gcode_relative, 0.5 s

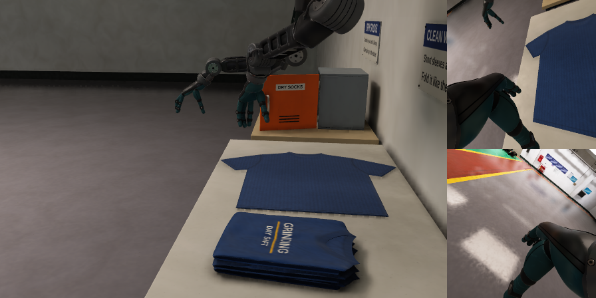R 533 -271 1022, 0 0 -100, 100 0 0, 96, tips 15 -12 123, 21 106 124, 4 106 125, -13 107 122. L 191 227 1095, -19 23 -95, -61 74 30, 96, tips 15 12 123, 21 -106 124, 4 -106 125, -13 -107 122. Base. Camera 59 1693 1419, 16 -95 -27, -99 -16 0

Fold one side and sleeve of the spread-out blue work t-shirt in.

T1 G91 G1 X-35.0 Y5.1 Z-31.8 A0.0 B0.0 C0.0 S57.1
T1 M100 (thumb) 0.2 24.1 1.3
T1 M100 (index) -0.1 -24.8 1.1
T1 M100 (middle) 0.1 -23.9 0.0
T1 M100 (ring) 0.1 -23.8 0.0
T2 G91 G1 X4.7 Y0.0 Z-44.1 A-1.8 B-2.8 C8.9 S57.4
T2 M100 (thumb) 0.2 -23.6 1.3
T2 M100 (index) -0.1 24.8 1.1
T2 M100 (middle) 0.1 23.8 0.0
T2 M100 (ring) 0.1 24.1 0.1
